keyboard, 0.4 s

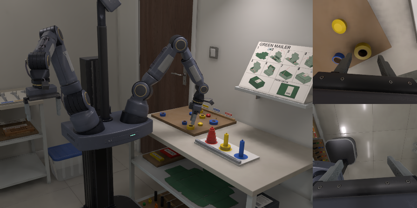R -456 427 1208, 0 100 0, -81 0 -59, 110. L 235 680 1842, -21 98 1, -5 0 -100, 64. Base. Camera 754, 0 30 96, 100 -1 0

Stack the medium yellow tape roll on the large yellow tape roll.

L> a4 f3 w7
